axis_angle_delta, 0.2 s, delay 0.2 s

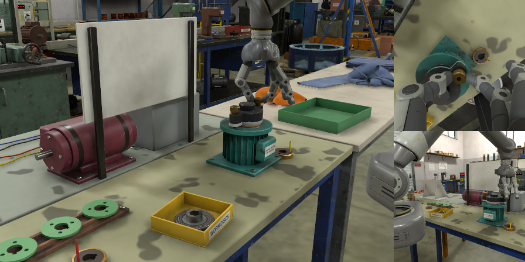R 666 160 198, 0 0 -100, -25 -97 0, 21, tips 0 -24 175, 30 95 176, 0 20 177, -30 96 176. Camera -474 720 495, 91 -29 -31, -30 -95 1

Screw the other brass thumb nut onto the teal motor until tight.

position: 0.0 0.0 0.1; rotation: 0.01 -0.02 -1.00 23.5; gripper: 0.6; thumb: 0.0 2.9 -1.3; index: 0.0 0.0 0.0; middle: 0.0 -4.3 -2.4; ring: 0.0 0.0 0.0
